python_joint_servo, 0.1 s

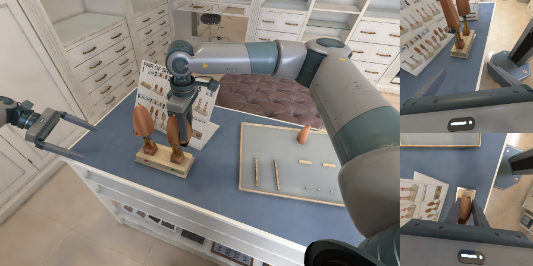R joints 90 33 -89 107 -89 91 -159, 574 -130 209, -2 0 -100, -79 61 2, 33. L joints 76 29 -90 36 138 -90 73, 721 221 134, -24 -75 -62, -95 30 0, 128. Torso joints 811. Base. Head -19 46. Camera 134 -26 677, 65 -23 -72, -33 -95 0
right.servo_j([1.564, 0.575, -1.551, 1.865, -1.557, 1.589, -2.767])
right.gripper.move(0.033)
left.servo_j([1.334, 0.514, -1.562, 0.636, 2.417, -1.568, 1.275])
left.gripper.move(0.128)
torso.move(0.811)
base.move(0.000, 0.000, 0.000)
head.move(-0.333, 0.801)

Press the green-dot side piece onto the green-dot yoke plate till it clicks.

right.servo_j([1.555, 0.574, -1.555, 1.864, -1.568, 1.582, -2.766])
right.gripper.move(0.024)
